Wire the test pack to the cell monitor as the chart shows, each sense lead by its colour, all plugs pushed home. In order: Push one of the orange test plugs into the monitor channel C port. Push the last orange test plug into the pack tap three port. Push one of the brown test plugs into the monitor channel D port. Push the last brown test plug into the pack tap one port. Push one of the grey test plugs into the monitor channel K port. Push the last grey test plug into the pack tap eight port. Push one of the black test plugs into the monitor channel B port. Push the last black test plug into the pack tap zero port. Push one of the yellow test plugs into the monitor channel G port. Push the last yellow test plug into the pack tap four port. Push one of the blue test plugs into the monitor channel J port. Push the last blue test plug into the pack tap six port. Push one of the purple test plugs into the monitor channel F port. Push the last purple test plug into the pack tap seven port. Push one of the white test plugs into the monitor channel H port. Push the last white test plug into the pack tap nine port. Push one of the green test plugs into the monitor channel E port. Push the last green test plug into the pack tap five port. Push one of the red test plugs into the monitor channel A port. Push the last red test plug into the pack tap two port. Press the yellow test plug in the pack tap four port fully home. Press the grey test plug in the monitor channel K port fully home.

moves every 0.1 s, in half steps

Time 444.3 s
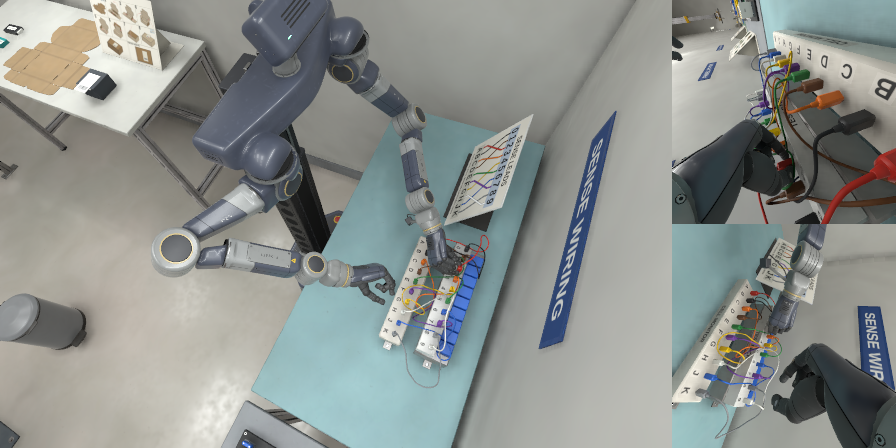C564 R507742310549567445574501567009t515530624i515565625m506543574r490540566l479539560e399663316 L563774338578550462545497589002t515464623i516438625m506456570r490460562l479460556e535742458

R497488501501492503500e493500506 L490472509i500498501m500500499r500499499l500499500
R493478497504484506500e480510511 L481448520t500502500i500499500m500500502r500500501l500500501e517488516
R485468489506476511500 L473426534t499504501i499499500m500500502r500500502
R477466482506474511500 L471414551501502503500m500500502r500500502l500500502
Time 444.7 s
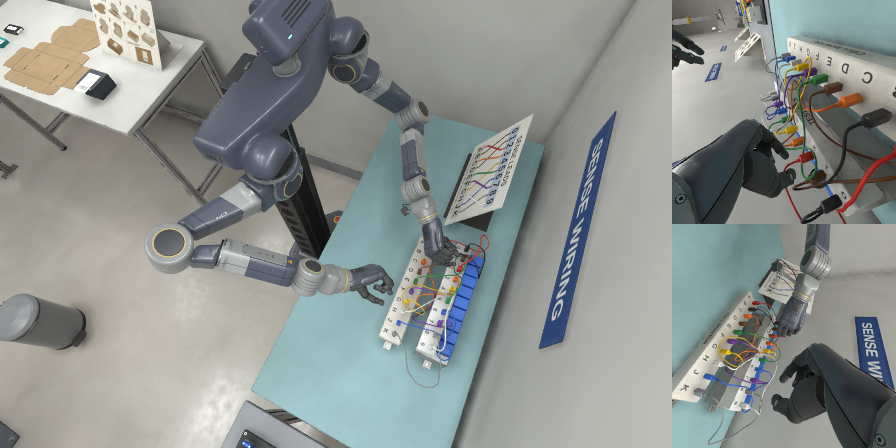C564 R506737308553572454564503577009t515530624i515565625m506543574r490540566l479539560e395664318 L559762343578550462545497589008t515469624i515436625m507456571r490460563l478460557e538740461

R477462482507470509500 L472418564504502506500m500500502r500500502l500500502
R476462479507470509500 L474426574505502509500t500501500m500500502r500500502
R477464478507470509500 L477436582505504509500m500500502r500500502
R479468478507470509500 L483444590505504509500m500500502l500501501
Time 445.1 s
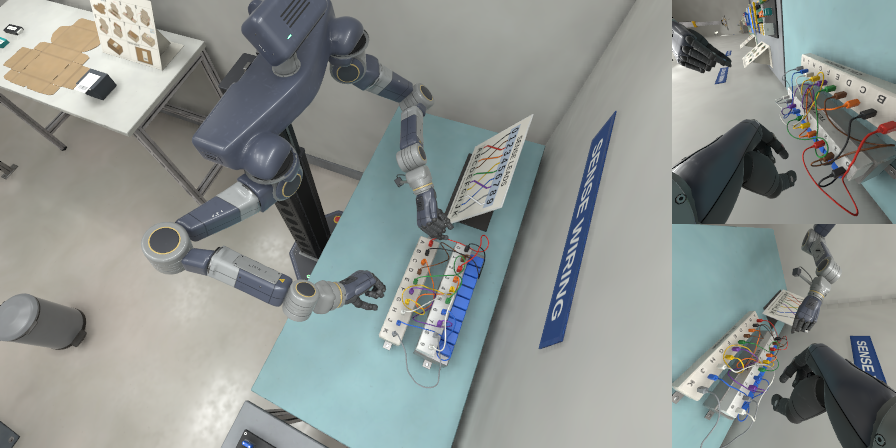C564 R500729303556577470545502589009t515530624i515565625m506543574r490540566l479539560e393667320 L553746359574555461548497588009t515471625i515436625m507457573r490460566l478460559e542736473

R481472483507470509500 L483450595507502509500
R487478488505474509500 L484454597507502509500e510470575
R493488495503480508500 L486456598505504509500l501500500
R497494501502486505500 L489460601505502509500
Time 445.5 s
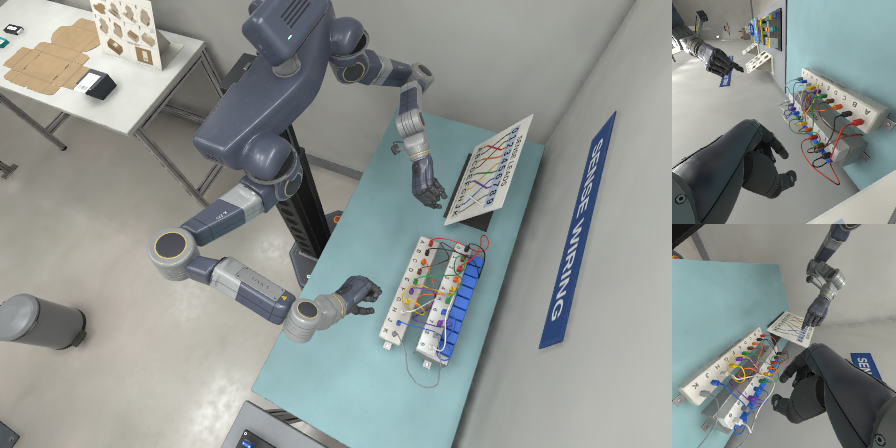C564 R498726301556581483528500596009t515530624i515565625m506543574r490540566l479539560e397666316 L550737380569561462550497586009t515471624i515436625m507457574r490459566l479461559e544730490

L490464604505502509500
L490468604505502509500
L490468604505502509500
L490470604505502509500
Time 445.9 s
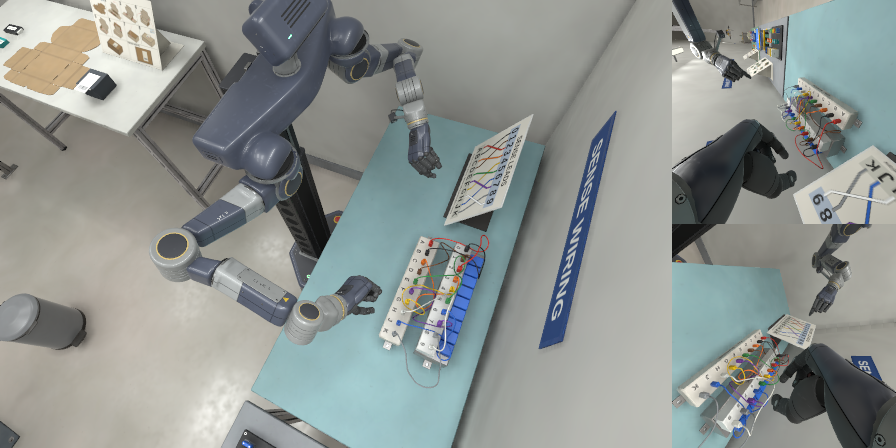C564 R498726301556582484527500596009t515530624i515565625m506543574r490540566l479539560e398666315 L549731399565566463552497586009t515471624i515436625m507457574r490459566l479461559e536722511

L492472603505502509500
L494472604504504510500
L494472604504504510500
L492474603505502509500
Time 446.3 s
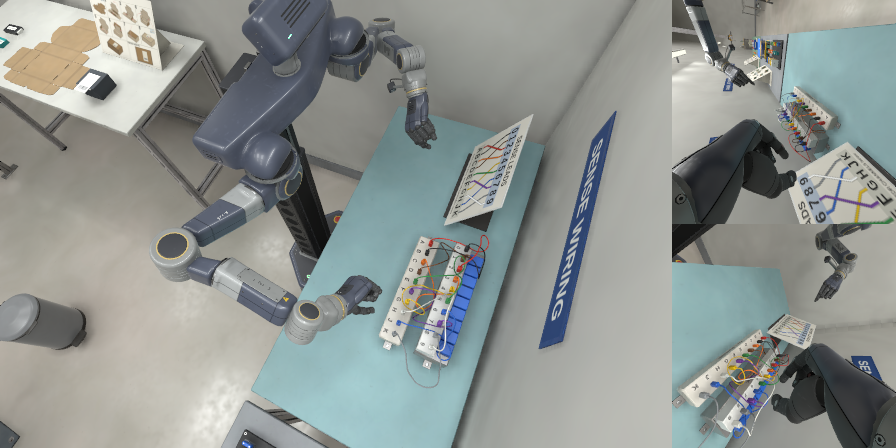C564 R498726301555582484527500596009t515530624i515565625m506543574r490540566l479539560e399666315 L547725424559572463554498584009t515471624i515436625m507457574r490459566l479461559e516714531

L494474605505502509500
L494474604505504509500e408512514
L494474604504504510500e435544489
L494474604506504511500e469564470
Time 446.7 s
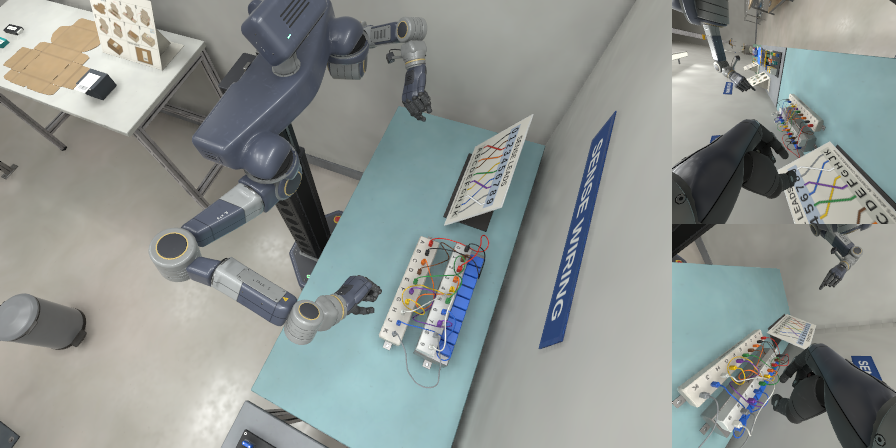C564 R498726301555582484527500596009t515530624i515565625m506543574r490540566l479539560e399666315 L545719447553577464557499582009t515471624i515436625m507457574r490459566l479461559e496718534

L496476604507504514500e492552471
L496480594506504511500e503528482
L496484574505502509500e506514492
R497498501 L496488548e506504496
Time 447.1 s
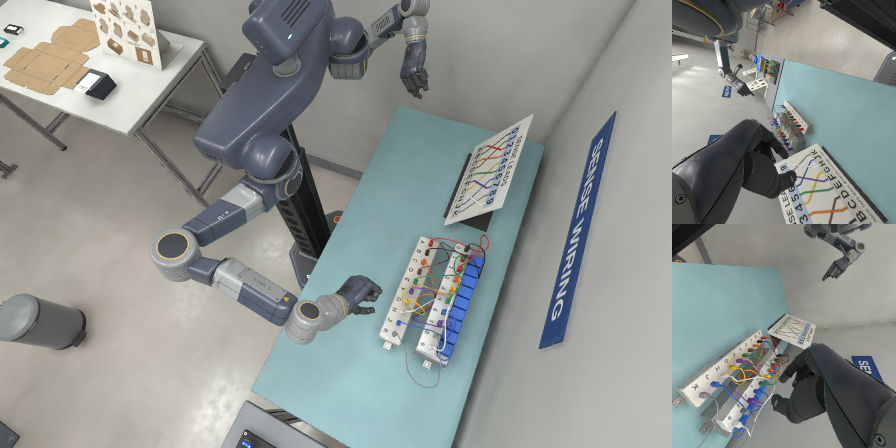C564 R498726301555582484527500596009t515530624i515565625m506543574r490540566l479539560e399666315 L544716464547581466559500581009t515471624i515436625m507457574r490459566l479461559e495726529

L498494521
hold
hold
hold
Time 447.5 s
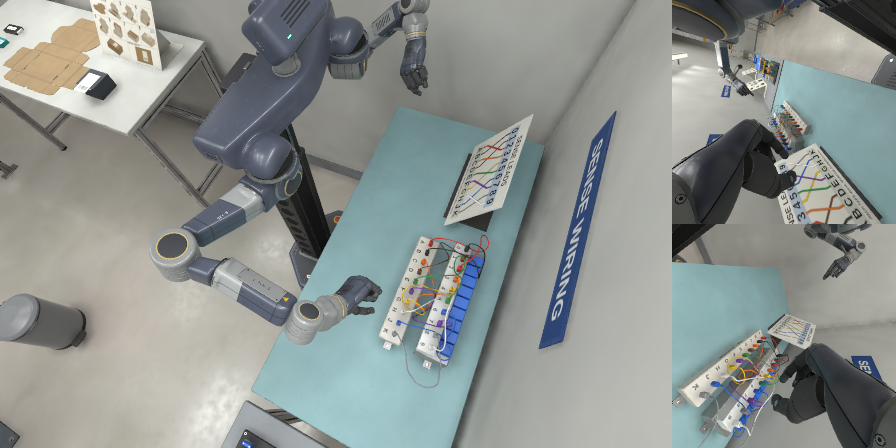C564 R498726301555582484527500596009t515530624i515565625m506543574r490540566l479539560e399666315 L544715466547582466559500581009t515471624i515436625m507457574r490459566l479461559e495726529

hold
hold
L499500502
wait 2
L498500484497498497500t500499500i500501500
L496502462496496494500t501494499i501505499m500500499r500500499e515526480
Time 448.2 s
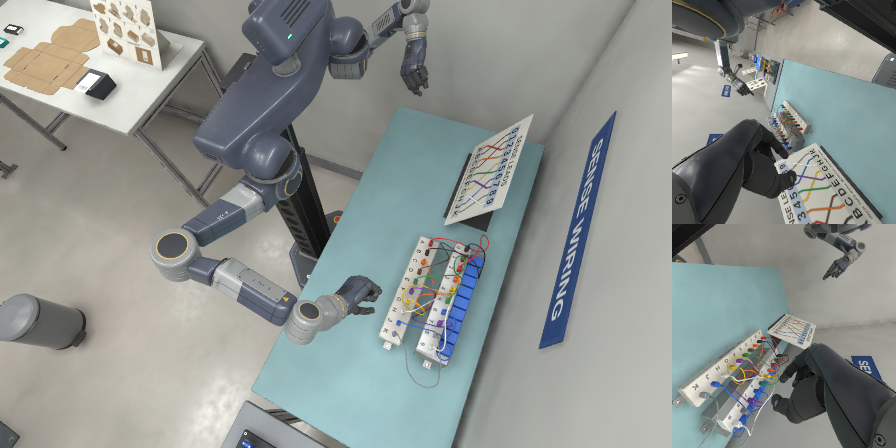C564 R498726301555582484527500596009t515530624i515565625m506543574r490540566l479539560e399666315 L544715465547582467558500581009t515471624i515436625m507457574r490459566l479461559e495727528

L495510433495496491500t500499500i500501500m499500500r499500500e530540465
L495520412495496491500
L497526402497496492500m500500501
L495528401496496494500
